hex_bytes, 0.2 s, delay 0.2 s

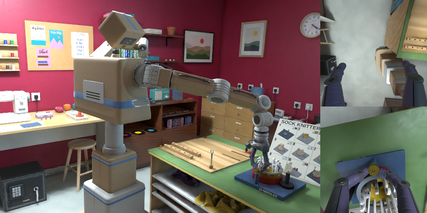R 469 503 1151, 1 100 1, -41 0 91, 18, tips 0 -18 145, 0 17 145. L -119 216 1885, 0 100 0, 71 0 -71, 126, tips 0 75 146, 0 -74 147. Base. Camera 1380, 0 19 98, 100 -2 0

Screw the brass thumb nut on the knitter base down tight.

8048027FB8097FFACEF938008008008008008007FC7FA801800800800000800800800800800800800800800
